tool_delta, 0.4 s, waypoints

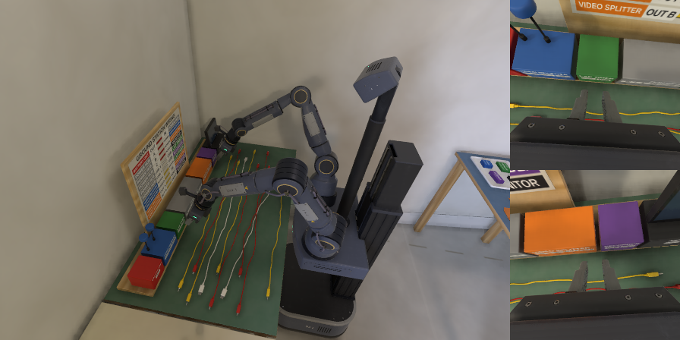R -157 871 1132, -49 87 9, 18 0 98, 24. L -234 871 709, -49 86 9, 18 0 98, 24. Base. Camera 988, 2 65 76, 100 -4 0

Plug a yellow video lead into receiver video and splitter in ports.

R491529507484498530500 L490456507516498469500 B500500500
